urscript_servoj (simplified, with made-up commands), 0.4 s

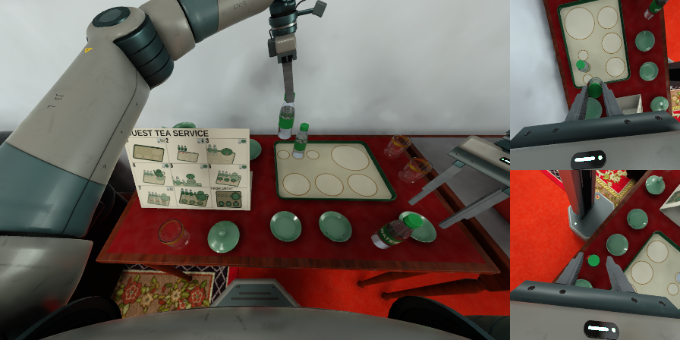R joints 90 93 -76 130 -58 98 -79, 313 -431 217, -20 35 -92, 87 50 0, 56. L joints 104 1 -84 59 -73 92 -33, 673 -137 321, -3 -21 -98, -100 7 2, 32. Torso joints 649. Base. Head 0 50. Camera 132 -30 592, 64 2 -77, 0 -100 -2
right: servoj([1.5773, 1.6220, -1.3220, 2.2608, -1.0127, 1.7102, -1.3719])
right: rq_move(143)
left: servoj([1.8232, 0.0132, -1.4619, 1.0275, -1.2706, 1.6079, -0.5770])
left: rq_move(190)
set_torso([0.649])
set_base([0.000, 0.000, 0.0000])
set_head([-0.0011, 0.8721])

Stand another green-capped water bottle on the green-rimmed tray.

right: servoj([1.5779, 1.6226, -1.3215, 2.2624, -1.0110, 1.7097, -1.3707])
left: servoj([1.7003, -0.0699, -1.5291, 0.8664, -1.3574, 1.4948, -0.6331])
left: rq_move(202)
set_base([0.000, 0.000, 0.0001])
